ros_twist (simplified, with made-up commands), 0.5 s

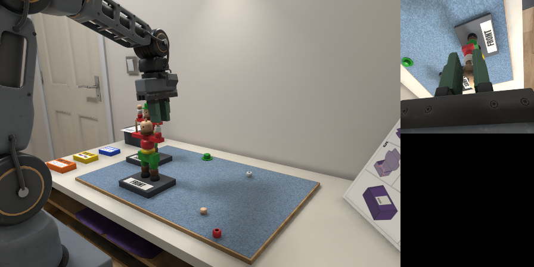R 447 34 225, -2 -11 -99, -99 17 0, 17. Base. Camera -64 -521 382, 75 61 -26, 63 -78 -2

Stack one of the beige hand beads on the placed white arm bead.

twist: {linear: {x: 0.000, y: 0.000, z: -0.019}, angular: {x: 0.00, y: 0.00, z: 0.00}}
gripper: {position: 0.027}
cmd_vel: {linear: {x: 0.000, y: 0.000}, angular: {z: 0.000}}
